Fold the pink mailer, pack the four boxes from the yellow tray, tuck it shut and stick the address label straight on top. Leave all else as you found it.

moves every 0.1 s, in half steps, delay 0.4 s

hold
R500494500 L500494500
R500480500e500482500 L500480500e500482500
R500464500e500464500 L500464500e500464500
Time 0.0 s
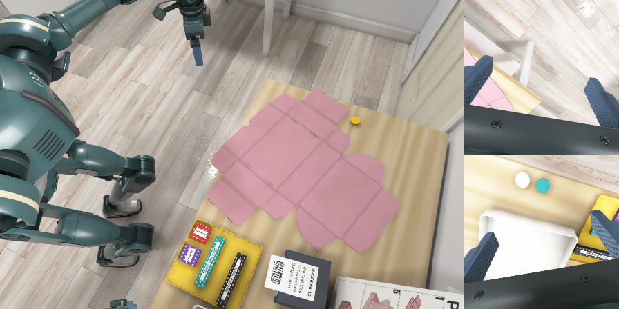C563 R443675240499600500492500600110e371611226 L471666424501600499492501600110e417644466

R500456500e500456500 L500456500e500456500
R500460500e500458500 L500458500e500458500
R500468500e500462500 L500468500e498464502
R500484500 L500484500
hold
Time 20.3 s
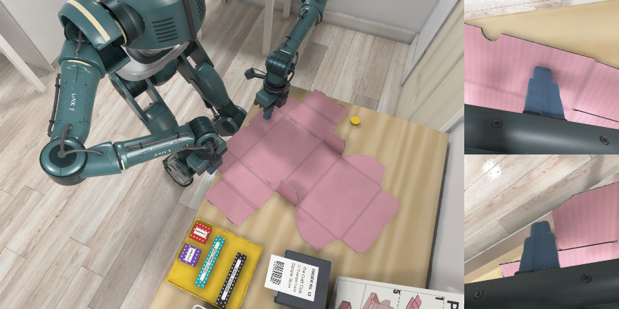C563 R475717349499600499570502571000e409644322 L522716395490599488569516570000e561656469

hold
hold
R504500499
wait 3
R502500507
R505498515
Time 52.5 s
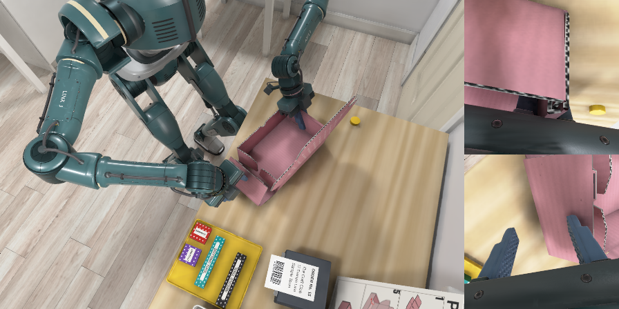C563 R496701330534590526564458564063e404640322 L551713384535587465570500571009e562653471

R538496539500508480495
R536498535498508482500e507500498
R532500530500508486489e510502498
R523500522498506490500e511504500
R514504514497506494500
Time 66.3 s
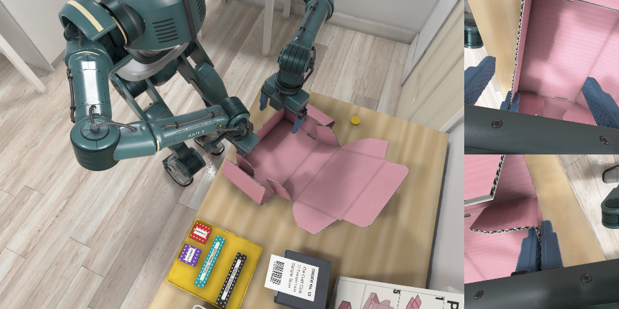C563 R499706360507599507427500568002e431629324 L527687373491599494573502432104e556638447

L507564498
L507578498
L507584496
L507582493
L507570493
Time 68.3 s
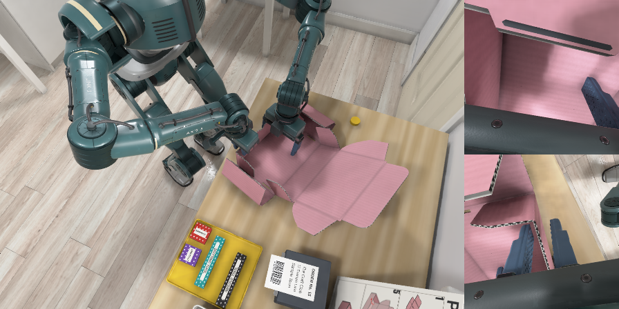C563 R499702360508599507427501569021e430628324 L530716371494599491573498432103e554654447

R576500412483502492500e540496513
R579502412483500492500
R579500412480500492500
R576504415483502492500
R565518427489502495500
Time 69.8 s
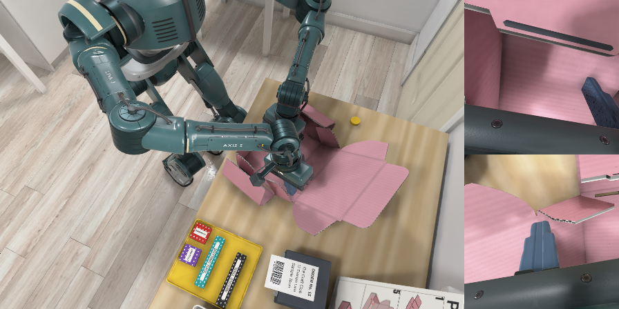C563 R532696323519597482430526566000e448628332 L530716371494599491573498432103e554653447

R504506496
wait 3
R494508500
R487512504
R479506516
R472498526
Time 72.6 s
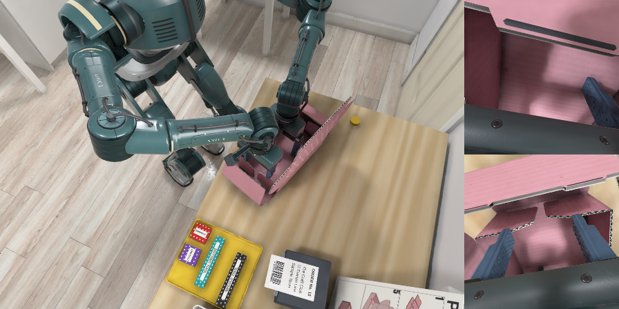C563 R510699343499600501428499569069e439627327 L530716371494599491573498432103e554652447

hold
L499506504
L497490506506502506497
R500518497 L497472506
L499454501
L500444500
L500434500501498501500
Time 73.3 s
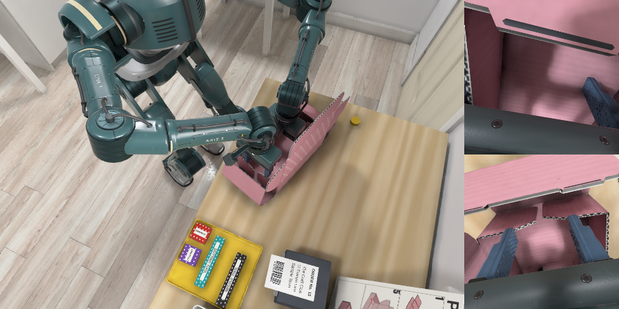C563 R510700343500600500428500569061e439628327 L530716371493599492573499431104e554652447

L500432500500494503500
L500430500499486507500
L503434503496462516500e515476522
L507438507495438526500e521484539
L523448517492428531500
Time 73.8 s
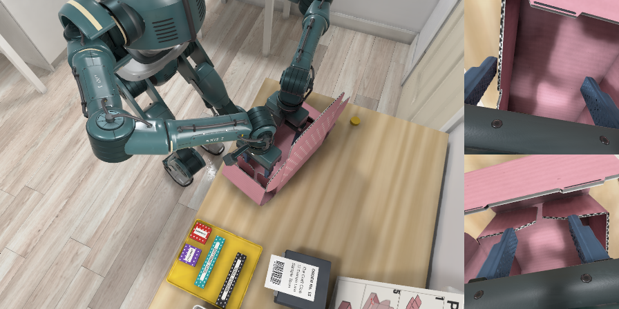C563 R510700343500600500428500569061e439627327 L529701372491599493573502432100e555647448

L536464526492426531500
L546478533492426531500
L550486534492426531500
L553494534492426531500
L552502536492426531500e506512597
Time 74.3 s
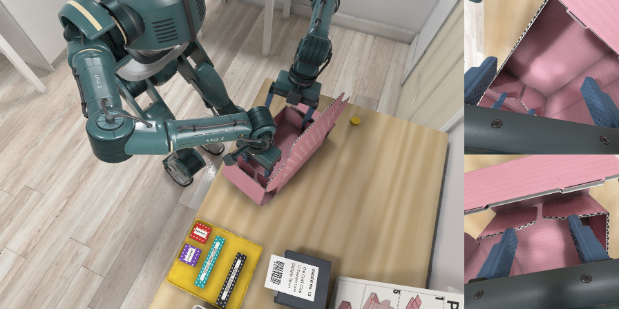C563 R510700343500600500428500569061e439627327 L532684375478596480595516472100e560642456

L552514536491426533500e499512596
L547528532492430531500
L537546519495446523500
L526556505496464516500
L510558490497482509500
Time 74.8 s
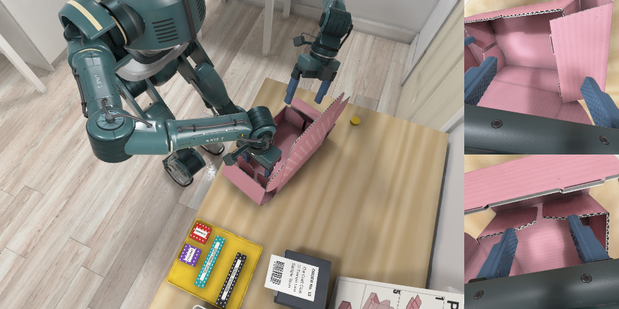C563 R510700343500600500428500569061e439627327 L546682385474585454583544535100e564647481

L500552477
L495538476
L494524480501500499494
L490506482
L483490478500498500473
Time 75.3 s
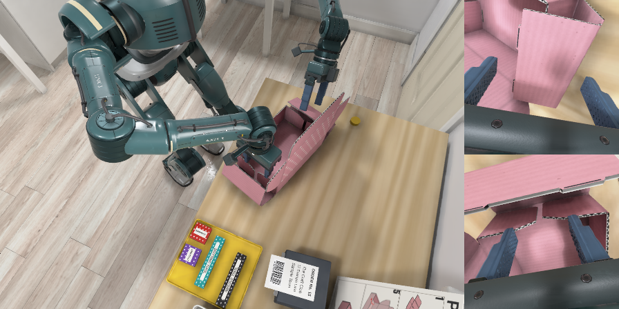C563 R510700343500600500428500569061e439627327 L553694388480579442557558559100e562652495

L483490478494496500500
L483498481489494500467
L488508486489494497500
L494510492493494496500
L499508496
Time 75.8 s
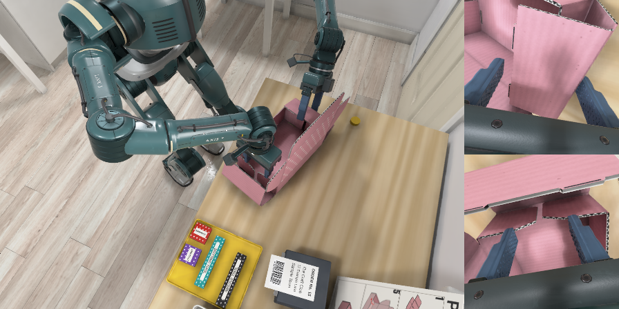C563 R510700343500600500428500569061e439627327 L550697382481579442556557559081e562655490

hold
hold
hold
L500502497500500500500
L500504497503500497497
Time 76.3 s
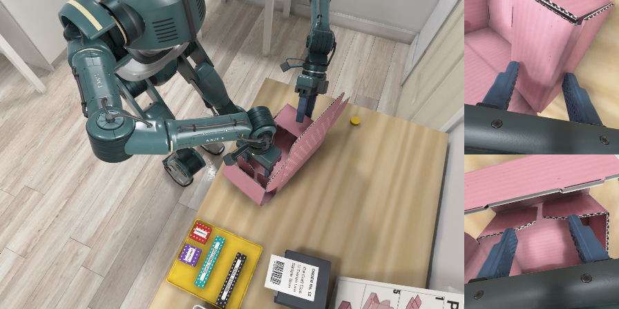C563 R510700343500600500428500569061e439627327 L548698380486575436555560558052e561657490

L497514497519500477500e506486465
L497520494535498458500e508476428
L500520494533496457500e504480426
L503522497525496463493e499488438
L503526500519496466500
L503526500515498467490
L504528501511498469493
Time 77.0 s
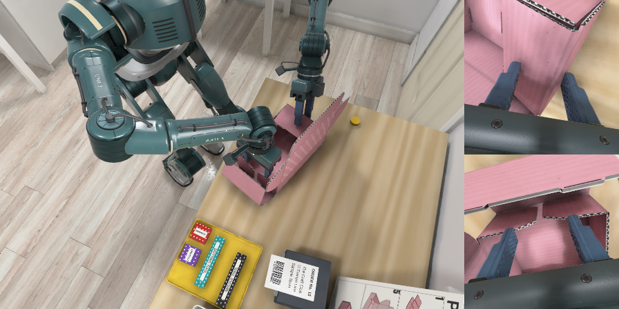C563 R510700343500600500428500569061e439627327 L547700379498584446563543565049e562654483

L503530500508498474496
L506528503507500484500
L506524503507500493476
L509518505
L506512506
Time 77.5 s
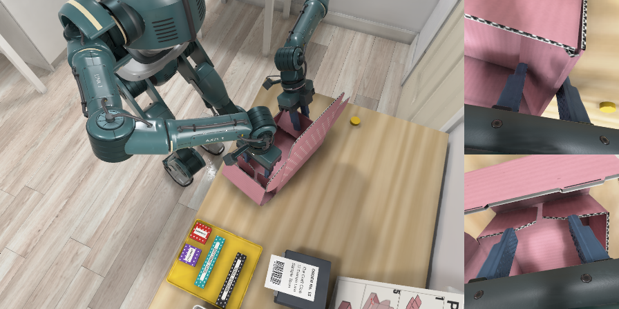C563 R510700343500600500428500569061e439627327 L547706380528588461569509572036e561653470

L503510503
L501510501
hold
hold
L500520500
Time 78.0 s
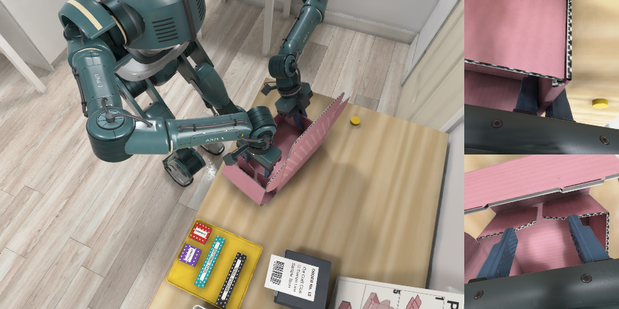C563 R510700343500600500428500569061e439627327 L550710382536586465569500573009e561655468

L500528500
L500534500
L500536500501502501500
L500534500
L499534501
L500532500501502501496
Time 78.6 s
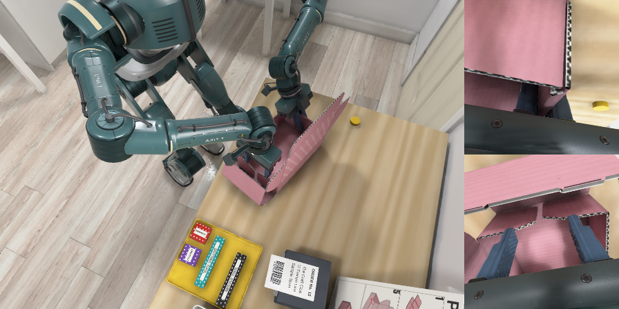C563 R510700343500600500428500569061e439627327 L550711382537586465569500573009e561656468

L500532500500502500497
L500530500
hold
hold
hold
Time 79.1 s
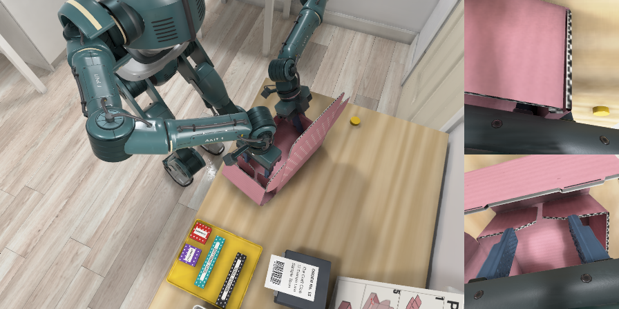C563 R510700343501600500428500569061e439627327 L550713382536587466569500573009e560657468

R500498497 L500524500
R497478497 L500518500
R496460499 L500516500
R492450500500504500488e483470498
R486444503507522498500e476466496
R479438502513544498500
R469448486521562498500
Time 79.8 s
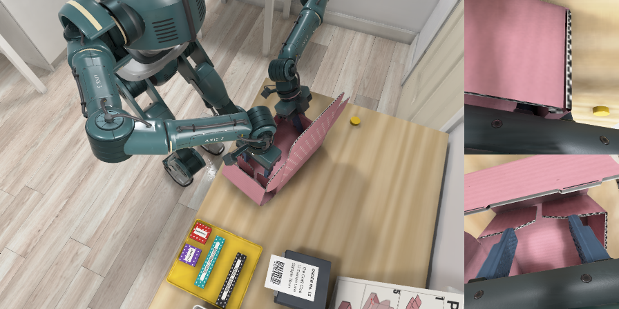C563 R509698343500600500428500569062e438627327 L550713382536587466569500573009e560657468

R460466470524572498500
R454482456524576498500
R454492450524576498500e418508487
R454498447527576498500e419512492
R457502447525576497500e421516496
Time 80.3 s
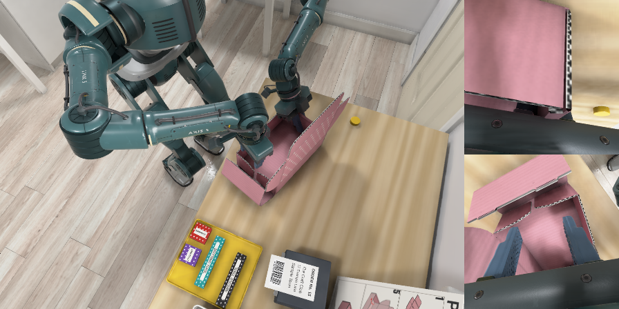C563 R504683343503600509451494587050e430620325 L550713382536587466569500572009e560657468

R465518450524576498500e428518500
R474536455524574498500e446522501
R494556469521566498500
R511568486517554500500
R517568497510530498500
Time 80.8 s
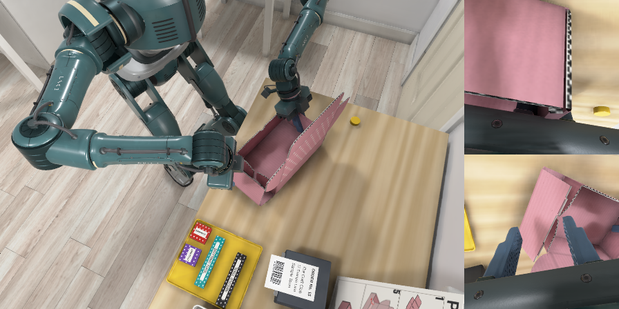C563 R492680330518595525519472594050e408623322 L550713382536587466569500572009e560657469

R516562501
R511550503500502500500
R510536507
R516516515
R526500525499500499514e520492500 Le499506501
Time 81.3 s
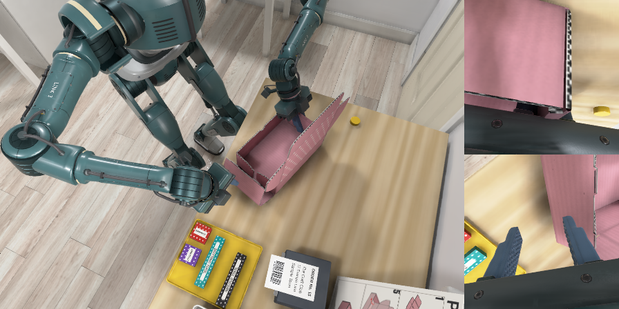C563 R491694323533590527562458566050e400630322 L550713382536587466569500572009e560657469

R532492530500502489500e506492500
R533490535504506479514
R536496537509508470500
R542502540515510464500
R537502536512510467500
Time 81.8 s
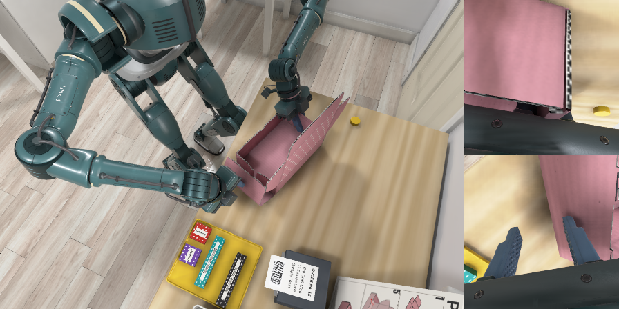C563 R495701327534590527563457565052e405632322 L550713382536587466569500572009e560657468

R532498530505510474494
R530492532497510486500
R530494532491510495486
R527496526486508500500e532468498
R519500518486506503500e532468498
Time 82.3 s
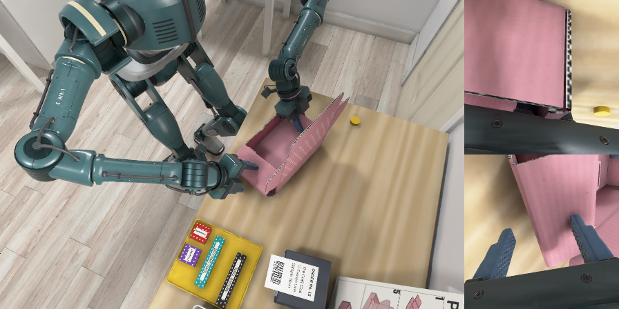C563 R504700337558576530554437556066e401637322 L549713382536587466569500572009e560657468

R510500510
L500516500500500500500
hold
hold
R503512506478502520497
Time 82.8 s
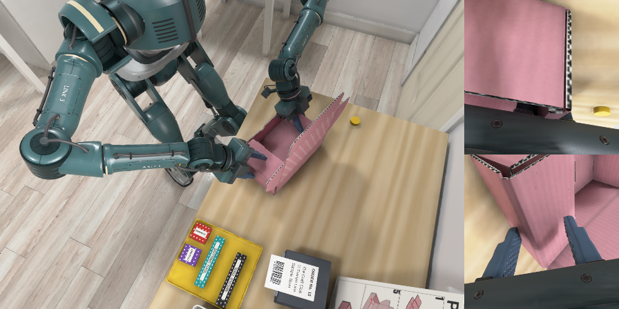C563 R511699344564575518555439557052e407632321 L549713382536587466569500572009e560657468

R503520508457504536496
R504520507454506531500
R503524503462504522495
R501528501466504518500
R501532501469504515490
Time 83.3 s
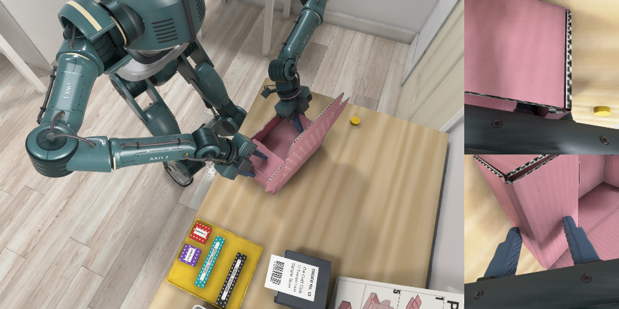C563 R511700345556582508561452563048e411630321 L549713382536587466569500572009e560657468

R499532499473502510492e551502513
R500532503476500508494e544504512
R499532499483500506500e533510509
R500528500492500506490
R497522497499500504490
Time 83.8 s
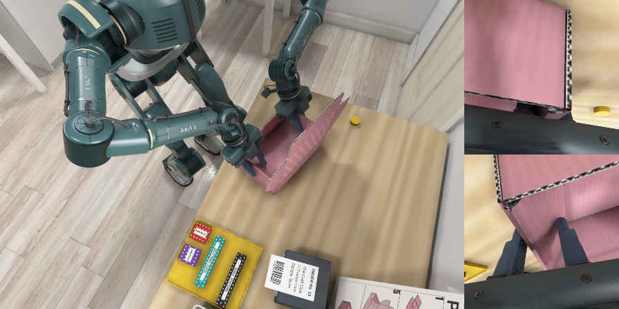C563 R511705344540588475570489571035e429625324 L550713382536587466569499572009e560657468

R499516499501498501485
R497514497
R499512501
hold
hold
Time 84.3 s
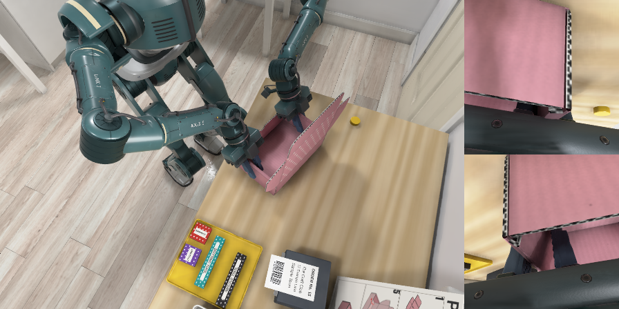C563 R509710343536586464570501571018e436626326 L550713382536587466569500572009e560657468

R500520503
R500528503
R500538503501500501496
R500542503503500503509
R500542503 L500516500
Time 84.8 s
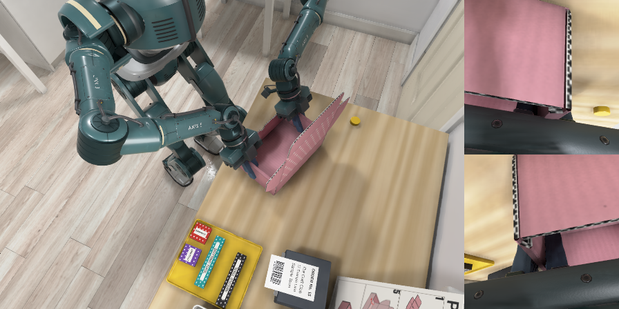C563 R509710342536586464570500572009e434627326 L550713382536587466569500572009e560657468

R500546503
hold
hold
R503530500
hold
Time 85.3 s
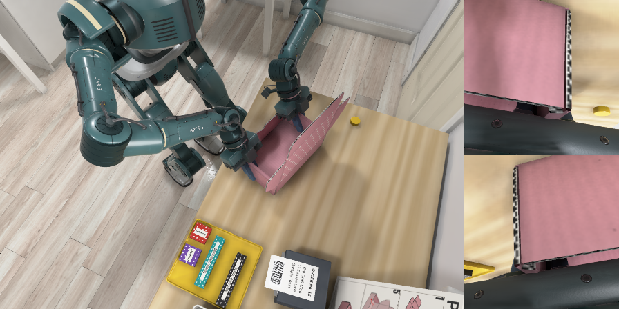C563 R509714342535587465570500571010e435629326 L550713382536587466569500572009e560657468

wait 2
R503518500499498499506 L500508500
R503506500499498499516 L499502501500502500517
R503500500e500494500 L499498501
R503494500499500496500 L500494500
R501484499 L503484500
R501476499 L503474500
R501482499 L500482500
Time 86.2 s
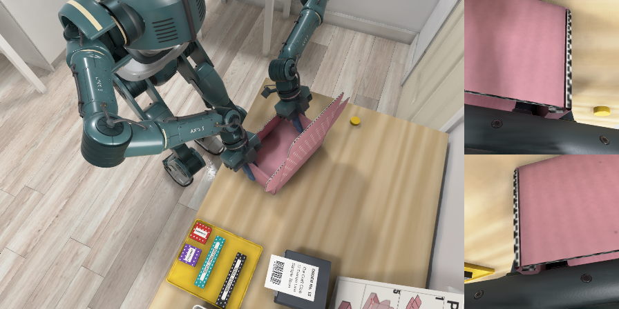C563 R509714342534587466570501572013e435629326 L549713382536587466570500572015e560656469

L500494500
hold
R500500500
hold
L500502500
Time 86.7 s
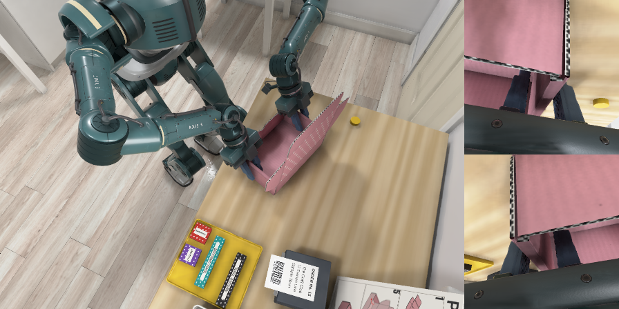C563 R509710343536587465570500572026e434626326 L549709382536587465570500572026e561655469

R500500500
R499498501
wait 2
R500502500
hold
R500490500 L500488500
R500470500 L500464500e507476498
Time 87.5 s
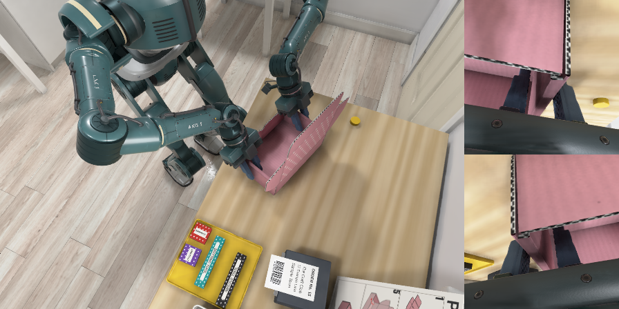C563 R509709343536586465570500572026e434626326 L550709382536587465570500572026e561655469

R500450500 L500436500501500501500
R499434501e486456503 L500418503506500506500
R490428490499490504532 L506416517513500512500
R477432475499474510500 L516426538520500519500
R462454458497454514500 L525444558523498525500
R452482451496438521500 L531464569523498525500
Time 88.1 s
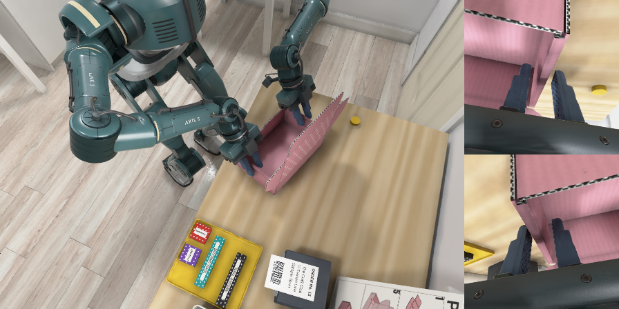C563 R509702343536586465570500572026e432623325 L549699382535587466570500572026e562650469

R448504447495428526500 L535478573523500522500
R447512446495424526500e431504497 L535482573523500522500
R445516444493424524500e445508500 L532482570522500521500
R447520443493424524500e458522498 L527484559519500518500
R444524440493422527500e466536495 L522488546514500514500
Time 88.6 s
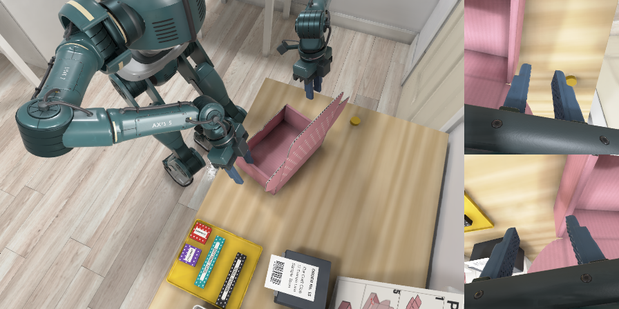C563 R500690334536591477537508592058e416614324 L555684395517597483570500572026e564641475

R441528440495418528500e479530496 L515492528509500508500
R438530438494414530500e494520497
R442526439493418527500e503514497
R448524444493428524500e508510497
R458520457495440520500e510504498
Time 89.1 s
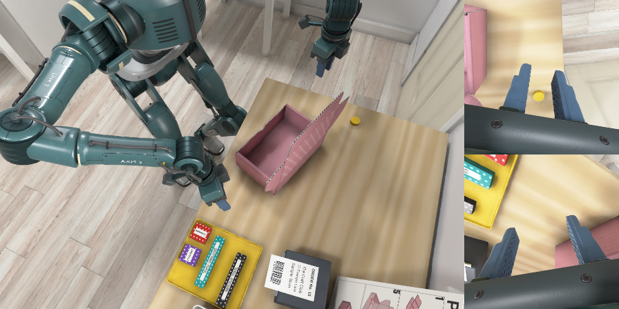C563 R485695318523597496465513593058e401619323 L562679411501600499570500572026e565638485

R468514467496454516500
R481506479497474509500
R493504490499490504500
hold
hold
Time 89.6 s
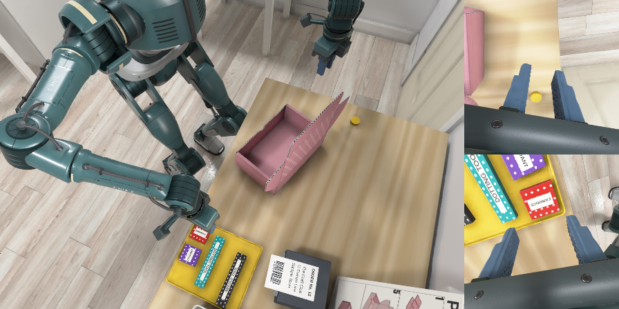C563 R471701304503600501414502550058e401623323 L563679412500600500570500572026e565638486

R501516501
R501534501
R500546500 L500500500
R500546500
R500536500
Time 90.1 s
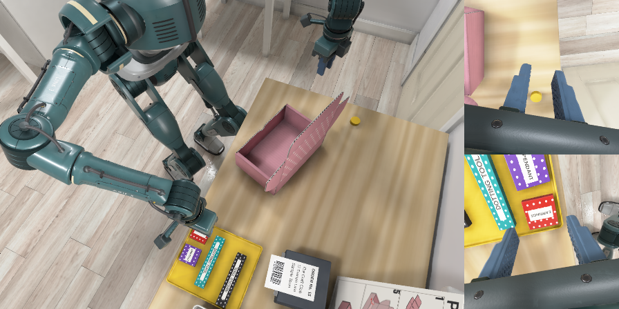C563 R470702302500600500410500543058e402623323 L563679412500600500570500572026e565638486

R500526500
R500514500
R500508500
hold
hold
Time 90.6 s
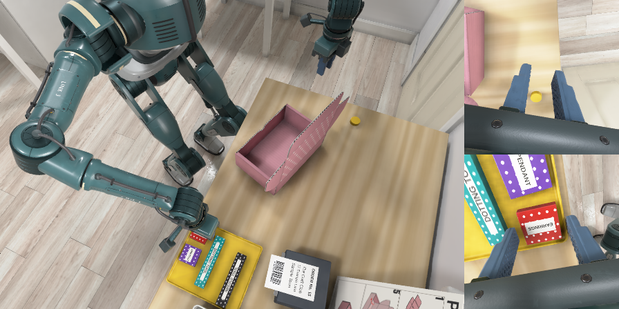C563 R470713302500600500410500544058e404627322 L563679412500600500570500572026e565638486

R500498500500500500460
R500498500500500500460
R500500500500500500460
R500500500500500500460
R500500500500500500490
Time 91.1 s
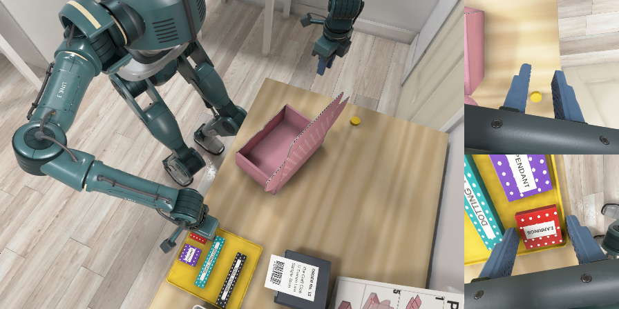C563 R470714303500600500410500544058e405628322 L563679412500600500570500572026e565638486

R500500500500500500490
R500500500500500500490
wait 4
R500472500
R503442503
R512418514500502500500
R523414531500506500500
R549432558500510500500e524464504
